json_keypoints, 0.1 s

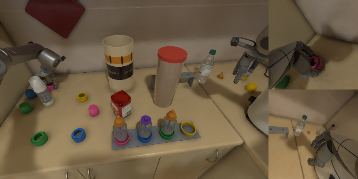R 514 -496 223, 0 0 -100, 70 -71 0, 45, tips 14 20 134, 26 81 136, 7 82 135, -11 44 71. L 819 416 21, 0 0 -100, -34 -94 0, 48, tips 13 -17 134, 26 -82 135, 7 -82 135, -11 -43 68. Base. Head -8 42. Camera 139 -13 546, 73 -10 -67, -14 -99 0
{"right": {"points": [513.8, -496.4, 343.4, 490.6, -472.8, 223.5, 536.6, -519.0, 223.2], "thumb": [13.6, 20.2, 134.0], "index": [26.1, 81.5, 135.6], "middle": [6.6, 81.7, 135.0], "ring": [-10.9, 43.6, 71.2]}, "left": {"points": [819.0, 415.3, 141.0, 807.6, 383.4, 20.9, 830.7, 447.8, 21.1], "thumb": [13.2, -17.5, 133.9], "index": [25.9, -82.4, 135.3], "middle": [6.5, -81.8, 135.5], "ring": [-10.6, -43.5, 67.5]}, "base": [0.0, 0.0, 0.000], "head": [-0.137, 0.734]}

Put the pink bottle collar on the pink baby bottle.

{"right": {"points": [513.8, -496.4, 343.4, 490.6, -472.8, 223.5, 536.5, -519.1, 223.2], "thumb": [13.5, 20.3, 134.0], "index": [26.1, 81.1, 135.3], "middle": [6.6, 81.0, 135.4], "ring": [-10.9, 43.6, 70.6]}, "left": {"points": [819.0, 415.0, 149.0, 810.1, 390.1, 28.9, 828.1, 440.3, 29.0], "thumb": [15.1, -40.2, 129.9], "index": [24.7, -70.7, 133.4], "middle": [6.5, -69.9, 132.5], "ring": [-10.6, -43.4, 65.3]}, "base": [0.1, 0.1, 0.000], "head": [-0.135, 0.731]}
